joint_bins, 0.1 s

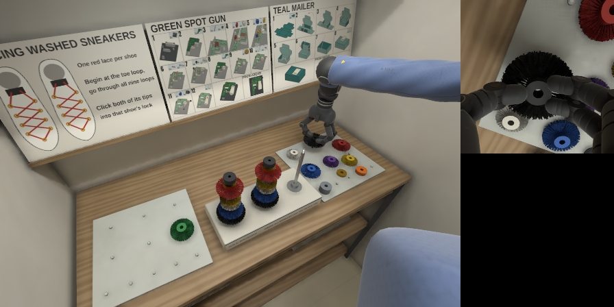R joints 121 14 -129 75 -68 36 -90, 920 -105 872, 1 -1 -100, -53 -85 0, 22, tips 0 -24 158, 15 21 160, -15 21 160. Torso joints 448. Base. Camera 65 141 1542, 72 13 -68, 15 -99 -2

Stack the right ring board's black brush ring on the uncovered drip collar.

133 129 131 132 124 130 130 12 128 128 128 128 128 128 128 128 128 128 128 128 128
